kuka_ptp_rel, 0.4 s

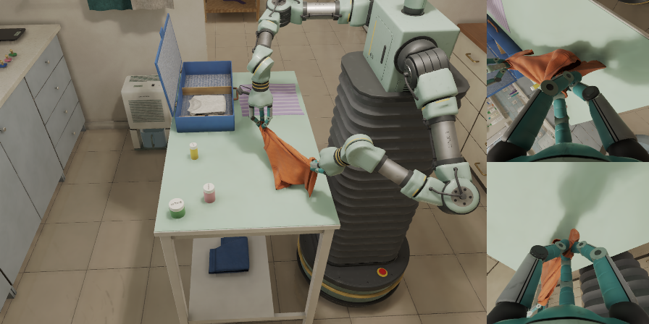R joints 90 13 -109 90 -111 82 28, 492 -7 987, -2 4 -100, -91 -42 0, 0, tips 0 -4 147, 2 9 146, -11 2 149. L joints -16 51 -1 138 -139 78 159, 331 228 963, 37 -54 -75, -69 38 -62, 12, tips 0 -2 146, 6 19 143, 19 -7 136. Torso joints 496. Base. Camera 616 1196 1855, -4 -75 -66, -100 5 -1

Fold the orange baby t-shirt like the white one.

R: PTP_REL {A1 0.86, A2 0.58, A3 0.18, A4 0.20, A5 0.65, A6 0.49, A7 -0.82}
R: GRIP(49.5)
L: PTP_REL {A1 0.57, A2 0.61, A3 0.70, A4 1.04, A5 0.35, A6 1.07, A7 0.87}
L: GRIP(53.1)
